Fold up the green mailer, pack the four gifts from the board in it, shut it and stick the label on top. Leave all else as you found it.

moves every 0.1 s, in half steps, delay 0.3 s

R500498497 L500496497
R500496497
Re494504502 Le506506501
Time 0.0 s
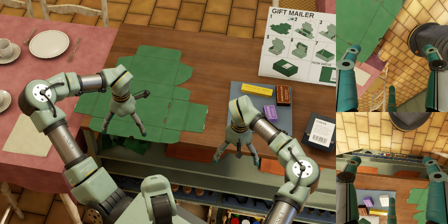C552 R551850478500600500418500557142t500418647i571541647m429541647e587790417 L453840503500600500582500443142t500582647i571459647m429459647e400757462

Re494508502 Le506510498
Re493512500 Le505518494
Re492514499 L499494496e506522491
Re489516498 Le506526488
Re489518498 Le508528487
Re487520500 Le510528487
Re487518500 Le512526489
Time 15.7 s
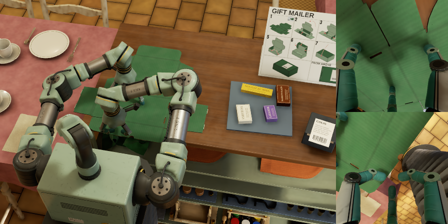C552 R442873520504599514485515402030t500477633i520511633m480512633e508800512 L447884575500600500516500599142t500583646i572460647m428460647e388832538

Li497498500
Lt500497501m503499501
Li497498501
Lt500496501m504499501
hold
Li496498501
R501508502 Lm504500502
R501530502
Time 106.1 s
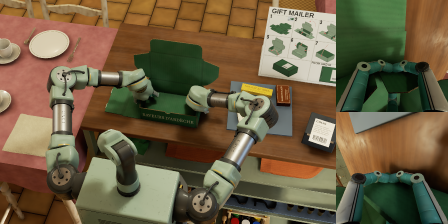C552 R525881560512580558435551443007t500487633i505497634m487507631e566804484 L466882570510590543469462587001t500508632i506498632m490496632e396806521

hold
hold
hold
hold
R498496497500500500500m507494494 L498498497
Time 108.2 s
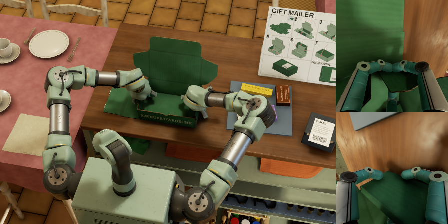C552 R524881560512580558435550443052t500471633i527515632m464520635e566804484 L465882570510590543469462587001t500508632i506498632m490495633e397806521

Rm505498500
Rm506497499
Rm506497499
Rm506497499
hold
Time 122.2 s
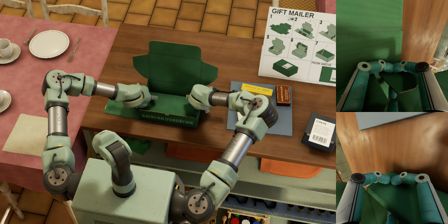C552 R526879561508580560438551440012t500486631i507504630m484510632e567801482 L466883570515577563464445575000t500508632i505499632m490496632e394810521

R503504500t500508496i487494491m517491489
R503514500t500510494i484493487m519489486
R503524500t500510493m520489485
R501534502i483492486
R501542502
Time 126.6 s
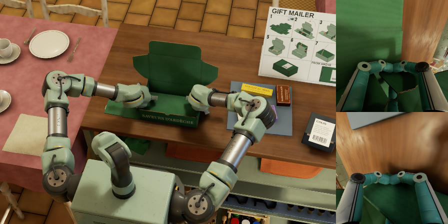C552 R526883561508582557436548440007t500488629i506498629m485505630e566804484 L466883570515576563463445575000t500508632i505499632m490496632e394811522

hold
Rt500502499i497501498m504499498
Rt500500499i499500500m500499500
Rt500499500i501501500m499501500
Rt500498500i502502500m498502500
Rt500497500i503503500m497503500
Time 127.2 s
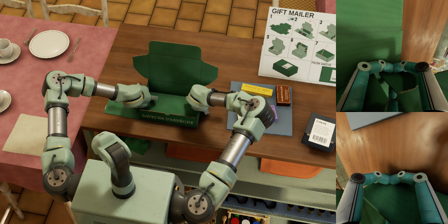C552 R525883561509582556436548440008t500487630i506498629m485505630e565804485 L466883570515576563463445575000t500508632i505499632m490496632e394811522

Rt500492501i511509501m493505501
Rt500485504i519515502m491507502
Rt500485505i520516502m494505502
Rt500492502i519516503m498503501
Rt500501500i518516505
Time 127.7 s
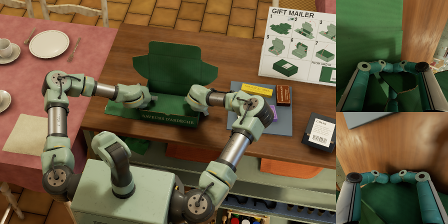C552 R525884561509583555436547439022t500479630i514502629m480509631e564804485 L466883569515577563463445575000t500508632i505499632m490496632e394810522

Rt500504499i517516507m500501501
Ri517517507
Ri518518508
Ri518519509
R511524494i519520509
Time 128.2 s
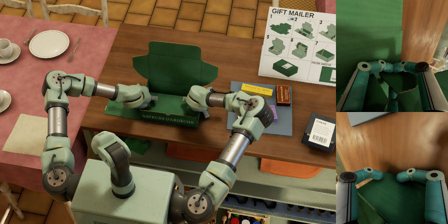C552 R524884562508581558438550439037t500471633i521508627m476513632e565804485 L466883569514576563463445575000t500508632i505499632m490496632e395810522

R506502495i519521509e510500493
R504482489495500504500i519522508
R503466478481502504500i519522507
R498454467465502506500i514516504
R494444465456502505500i506508502
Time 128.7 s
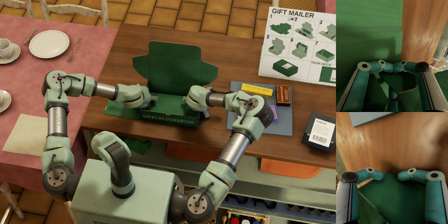C552 R525882562509581558438550439040t500472633i524513632m476514633e565802484 L466883569514577563463445575000t500508632i505499632m490496632e394810522

R489438466452502506500i491490498
R490438467450500507500i486484496
R490438470450500510500i487485495
R491438472448500511500
R492448476457500510500
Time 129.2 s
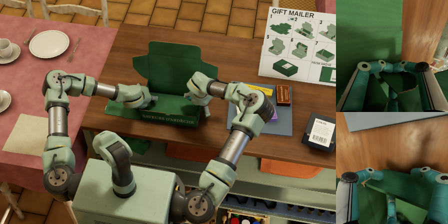C552 R525873555508594535436531430050t500472633i535525637m476514633e561793483 L466883569514577563463445575000t500508632i505499632m490496632e394810521

R492466483472500506500
hold
hold
R500500500
hold
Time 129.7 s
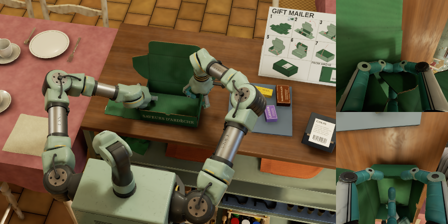C552 R523863549501600506435506425041t500472633i525514633m476514633e555789485 L466883569514577563463445575000t500508632i505499632m490496632e394810521

R494496502t500495502i506503504m494504504
R468478504494498502500t500491508i513508513m487508513 L497518502
R436464508490496503500t500483513i513508512m487508512 L497516502506500498500
R410484513i511507508m489507508 L498512501504498499500
R402524516 L498508501
R427568513497500500500t500496501 L498506501503498500500t500485488
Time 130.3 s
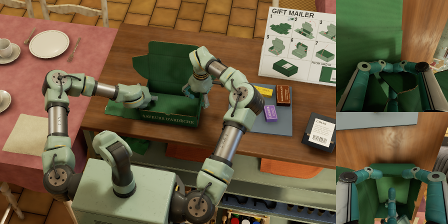C552 R521862549501600504435503424059t500465638i534520642m467519642e551788487 L466883569514577563463445575000t500508632i505499632m490496632e394810521

R458592507t500499499 L498504501500498500500
R486600501t500498500m499500500 L498502501497498500500
R498598497 L498500501496498501500e506496501
R500580497 L498500501490498503500
R500562497 L498500501484498505500
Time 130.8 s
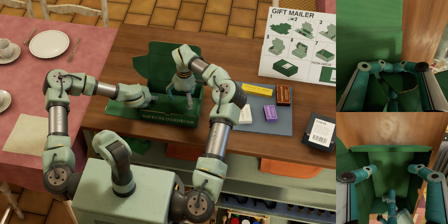C552 R506870552500600500436500423079t500453646i541524646m459524647e542796494 L466883569513578562463446576000t500507632i505499632m489496632e395810522

R500548497 L499498498478498504500
R500540497 L499498498476500505500
R498538497 L500498500476500505500
R496538498i499500502m499500501 L500498500476500505500
hold
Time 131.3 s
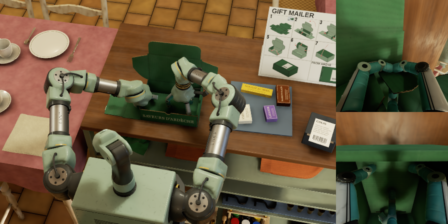C552 R506883552500600500436500424080t500452647i542524645m459524646e542803495 L466883569510584554463453580000t500507632i505499632m489496632e397808522

Rm498500502
hold
Ri497500503
Ri496500503m496500503
hold
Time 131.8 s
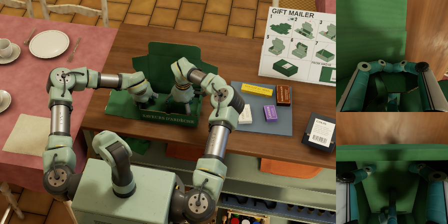C552 R505883552500600500435500424081t500452646i544524645m460524645e541803496 L466883569508589544465461585000t500507632i505499632m489496632e398807522

Ri495500503 Lt500492494i489505491m512506491
Rt500501501m495500503 Lt500500501i499500500m501500500
Rm494500502 Lt500502500i501499500m499499500
Ri494501502 L500500500t500503500i502499500m498499500
Ri494501502m493501502 Lt500503499i503498499m497498499
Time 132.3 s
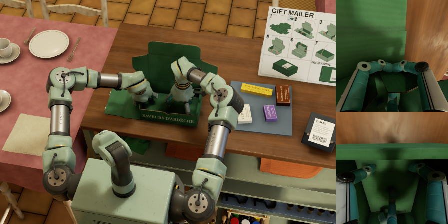C552 R505883552499600500435499424080t500451647i544524646m461524646e541803496 L466883569508589544465461585000t500508632i505499632m490496633e398807522

Lt500507500i508495500m494496500
Rt500502500i493501502m492501502 Lt500514500i515490500m487491500
Lt500518501i517489501m486490501
Rt500502499m491501501 Lm491493500
Ri493501502 Li507495500
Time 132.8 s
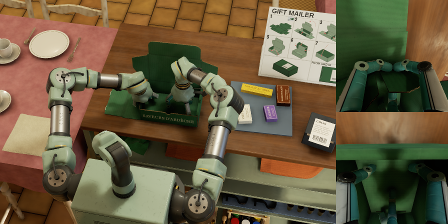C552 R505883552500600500436500424080t500452647i543524647m461523647e541803496 L466883569508590544465462585010t500513632i510496632m486494632e398807522

Ri492501502m491501501 Li505496500
Rm491502501
L498488497t500500499i503497501
Rm490502501 L494464492i503497501
Rt500500501 L491440484496498501500i502498501
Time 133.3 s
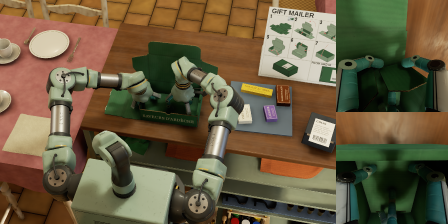C552 R505883552499600499436499423079t500453646i543524647m460523646e541804496 L466883569508590544465462585045t500531633i526486632m473484633e399807522

Rm490502502 L486426478485498504500i499501500
Ri492501502 L484426475474498505500
Rt500499500i492501501m489502502 L480434477465500506500
L474444479458500507500
L465452484454500505500
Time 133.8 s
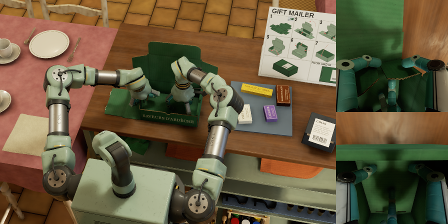C552 R505883552500600499436499423079t500453647i542524647m460523646e541803496 L464874566507591540464465586047t500531632i528484633m473484633e396800520

Rt500499500i491501501 L444464492457500500500
Rm489503501 L415484504464500495500
Rm488503501 L389506516473500490500
Rt500498500 L377524523479500488500
L382542523484502489500
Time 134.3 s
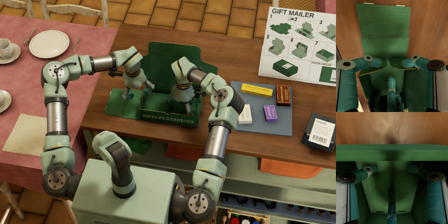C552 R505883552499600499436499423079t500453646i542524646m459523646e541803496 L458864561503599515465487593046t500531632i527484633m473484633e396795518

L397558520488502491500
Rm488504502 L416574515
Ri491502502 L432586513
Rt500498501 L453576511
L474550505500500500500
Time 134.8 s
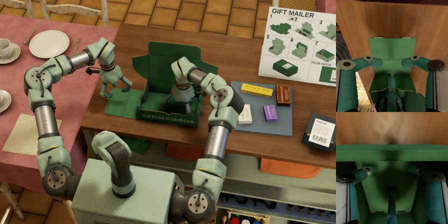C552 R505883552499600499436499423080t500452646i542524646m459523646e541803496 L434871565511599499466505594046t500531632i527484633m473484633e378803516

Rm487504502 L490522503
Ri491502501
Rm487505501
hold
hold
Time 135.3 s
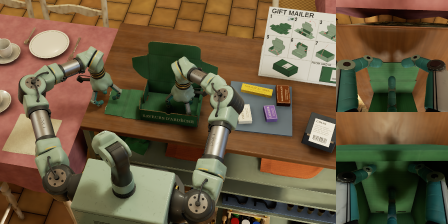C552 R505883552500600499436499423080t500452647i542524647m459523646e541803496 L426882566512599498466506594046t500531632i527484633m473484633e374809516

hold
Rm486505501
L503498500
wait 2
L501500502
Rt500497500
Rm486506501
L501502502
Ri491502501 L501512502
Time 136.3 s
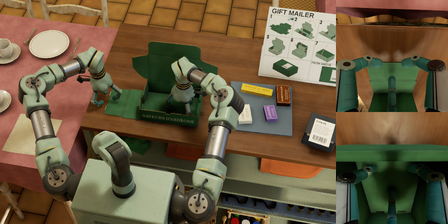C552 R505883552500600499436499423080t500452647i542524647m459524646e541803496 L426882566512599498466506594046t500531632i527484633m473484633e374809516

Rm485506501 L503522500
L503530500
L506532501
L517524500
Rt500499500 L528514497
L530506497499500496500
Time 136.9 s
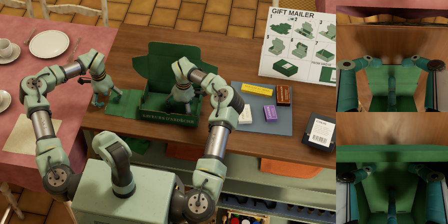C552 R506883552499600499436499423080t500451647i542524646m459524646e541803496 L427885566512599498466506594046t500531632i527484633m473484633e374811516

L523504498498500491500
L519500498497500482500t500500501
Rm485507501 L517498500495502476500
Rm484507501 L517494500497502480500i498496502
L517490500498504487500
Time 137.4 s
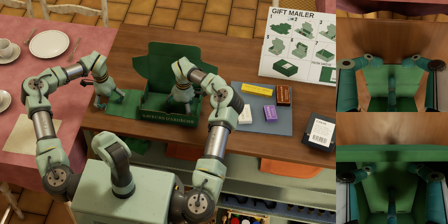C552 R505883552500600499436499423081t500451647i542524646m459523646e541804496 L429887566515599498465507593047t500532632i529488631m473484633e375813516

Rt500501500 L519486498i497495502
L520480497t500498500
Ri490502501 L523472498i497494502
Rm483507501 L526468495i497493502
L529466496
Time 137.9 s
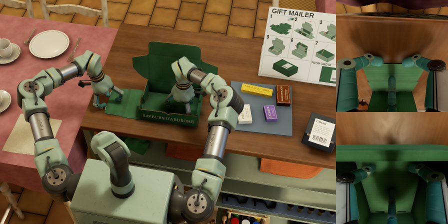C552 R505883552499600499436499423081t500451646i542524646m459524646e542804496 L429886566523597497465511593047t500532633i529489632m473484633e372815515

L534464495t500497499i496492501e514476502
L538462494
Rm482508501 L544460492t500496499i496491501
Rt500502501 L550464490t500497499i495491501
L550472490t500499501i496496500m503502499
